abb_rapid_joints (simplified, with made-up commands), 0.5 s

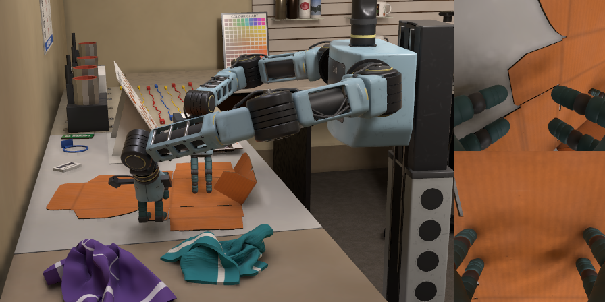R joints 80 34 -93 100 81 -83 -24, 458 -102 14, 1 0 -100, -1 100 0, 109, tips 19 -62 130, 19 63 130, -19 61 130, -19 -60 131. L joints 87 33 -107 58 -45 69 -85, 563 145 29, -12 -57 -81, -8 -81 58, 37, tips 19 27 111, 19 -27 111, -19 -27 111, -19 27 111. Torso joints 648. Base. Camera 458 1659 575, -4 -96 -26, -100 4 -2
T_ROB_R: MoveAbsJ [80.5,34.4,-92.9,99.7,80.5,-83.0,-24.3], v10, fine, tool0;
T_ROB_R: g_MoveTo 108.8;
T_ROB_R: Set_thumb [18.6,-62.0,130.2];
T_ROB_R: Set_index [18.6,63.0,130.2];
T_ROB_R: Set_middle [-18.6,60.8,130.5];
T_ROB_R: Set_ring [-18.6,-60.0,130.6];
T_ROB_L: MoveAbsJ [86.8,33.2,-106.8,58.4,-45.1,69.0,-85.1], v10, fine, tool0;
T_ROB_L: g_MoveTo 37.0;
T_ROB_L: Set_thumb [18.6,26.5,110.8];
T_ROB_L: Set_index [18.6,-26.7,111.3];
T_ROB_L: Set_middle [-18.6,-26.9,111.4];
T_ROB_L: Set_ring [-18.6,26.5,111.1];
Set_torso [648.0];
Set_base [0.0,0.0,0.0];

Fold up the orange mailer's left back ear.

T_ROB_R: MoveAbsJ [79.6,34.3,-93.5,98.9,80.1,-82.2,-24.7], v10, fine, tool0;
T_ROB_R: g_MoveTo 95.1;
T_ROB_R: Set_thumb [18.6,-59.2,131.6];
T_ROB_R: Set_index [18.6,61.1,130.6];
T_ROB_R: Set_middle [-18.6,59.8,131.5];
T_ROB_R: Set_ring [-18.6,-64.9,129.7];
T_ROB_L: MoveAbsJ [86.7,32.4,-106.7,57.3,-45.0,69.4,-85.2], v10, fine, tool0;
T_ROB_L: g_MoveTo 37.2;
T_ROB_L: Set_thumb [18.6,26.3,110.9];
T_ROB_L: Set_index [18.6,-27.4,111.5];
T_ROB_L: Set_middle [-18.6,-26.5,110.8];
Set_torso [647.1];
